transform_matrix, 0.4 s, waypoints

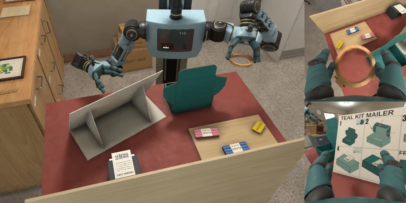R 422 -310 140, 56 82 -7, 82 -57 -5, 112, tips 19 -66 131, 19 66 131, -19 66 131, -19 -66 131. L 409 281 271, 67 -11 -73, -18 -98 -1, 112, tips 19 66 131, 19 -66 131, -19 -57 132, -19 57 132. Base. Camera 1354 -88 975, -69 -2 -72, -3 100 0
right matrix: 0.079 0.821 0.565 0.422 0.032 -0.568 0.822 -0.310 0.996 -0.047 -0.071 0.140; gripper: 0.112; thumb: 0.019 -0.066 0.131; index: 0.019 0.066 0.131; middle: -0.019 0.066 0.131; ring: -0.019 -0.066 0.131
left matrix: 0.721 -0.175 0.670 0.409 -0.133 -0.984 -0.115 0.281 0.680 -0.006 -0.733 0.271; gripper: 0.112; thumb: 0.019 0.066 0.131; index: 0.019 -0.066 0.131; middle: -0.019 -0.057 0.132; ring: -0.019 0.057 0.132
base: 0.000 0.000 0.000

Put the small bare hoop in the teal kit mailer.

right matrix: 0.078 0.822 0.565 0.423 0.031 -0.568 0.822 -0.311 0.996 -0.047 -0.070 0.140
left matrix: 0.716 -0.109 0.689 0.379 -0.077 -0.994 -0.077 0.173 0.694 0.002 -0.720 0.248; middle: -0.019 -0.039 0.134; ring: -0.019 0.038 0.134
